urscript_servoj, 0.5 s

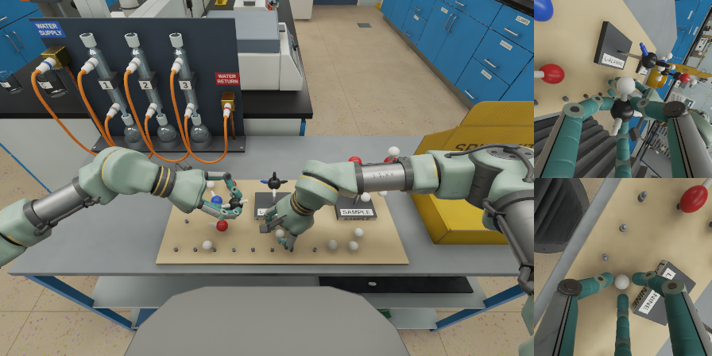R joints 76 29 -101 113 -136 75 -116, 438 -36 802, 12 26 -96, 99 6 14, 32, tips 0 -24 147, 21 12 146, -21 12 146. L joints 48 49 -56 117 -106 62 -4, 448 77 910, 12 -79 -60, 75 -32 58, 26, tips 0 19 144, 17 -13 145, -19 -12 145. Torso joints 352. Base. Head 0 48. Camera 105 1 1384, 66 0 -75, 0 -100 0
servoj([1.3322, 0.5068, -1.7581, 1.9783, -2.3803, 1.3089, -2.0300]) # right
rq_move(198) # right
set_thumb([0.000, -0.024, 0.147]) # right
set_index([0.021, 0.012, 0.146]) # right
set_middle([-0.021, 0.012, 0.146]) # right
servoj([0.8296, 0.8631, -0.9785, 2.0338, -1.8545, 1.0781, -0.0651]) # left
rq_move(208) # left
set_thumb([0.000, 0.019, 0.144]) # left
set_index([0.017, -0.013, 0.145]) # left
set_middle([-0.019, -0.012, 0.145]) # left
set_torso([0.352])
set_base([0.000, 0.000, 0.0000])
set_head([0.0015, 0.8391])

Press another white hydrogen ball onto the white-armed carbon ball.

servoj([1.3071, 0.4978, -1.7676, 1.9524, -2.3997, 1.2878, -2.0284]) # right
rq_move(206) # right
set_thumb([0.000, -0.021, 0.146]) # right
set_index([0.017, 0.010, 0.147]) # right
set_middle([-0.018, 0.010, 0.147]) # right
servoj([0.8299, 0.8625, -0.9785, 2.0316, -1.8531, 1.0784, -0.0671]) # left
rq_move(235) # left
set_thumb([0.001, -0.012, 0.123]) # left
set_index([-0.021, 0.009, 0.112]) # left
set_middle([0.018, 0.012, 0.115]) # left
set_base([0.000, 0.000, 0.0004])
